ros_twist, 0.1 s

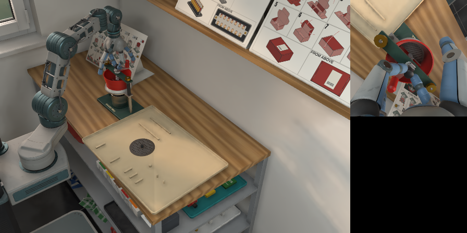R 580 213 250, 0 0 -100, -9 100 0, 16, tips 0 -16 157, 97 0 156, 0 19 157, -97 0 156. Base. Camera -183 -1283 1263, 47 62 -63, 80 -60 1

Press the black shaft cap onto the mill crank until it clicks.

twist: {linear: {x: 0.000, y: 0.000, z: 0.000}, angular: {x: 0.00, y: 0.00, z: 0.00}}
gripper: {position: 0.001}
thumb: {thumb_x: 0.000, thumb_y: 0.000, thumb_z: 0.000}
index: {index_x: 0.000, index_y: 0.000, index_z: 0.000}
middle: {middle_x: 0.000, middle_y: 0.000, middle_z: 0.000}
ring: {ring_x: 0.000, ring_y: 0.000, ring_z: 0.000}
cmd_vel: {linear: {x: 0.000, y: 0.000}, angular: {z: 0.00}}
